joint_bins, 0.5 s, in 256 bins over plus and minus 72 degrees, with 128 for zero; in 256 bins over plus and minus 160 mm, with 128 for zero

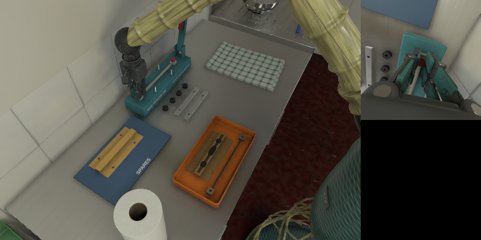R joints 136 11 4 84 -14 -53 112, 850 -306 92, -1 0 -100, 95 -31 -1, 13. Torso joints 608. Base. Camera 520 365 832, 15 -60 -78, -97 -23 -1

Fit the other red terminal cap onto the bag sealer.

126 128 128 128 128 130 128 0 128 128 128 128
